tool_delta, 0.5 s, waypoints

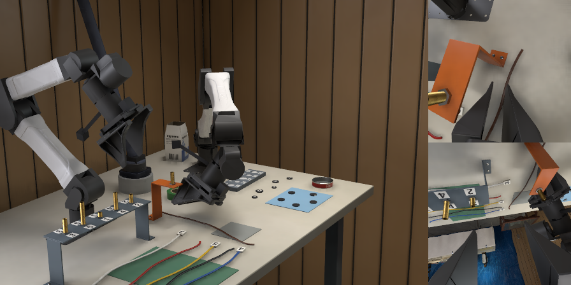R -206 486 1604, 59 79 -18, 38 -7 92, 75. L -105 639 1718, -58 81 -6, 42 36 83, 21. Camera 686, 0 27 96, 100 2 0

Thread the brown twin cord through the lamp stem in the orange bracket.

R500500500 L493504514502500499500
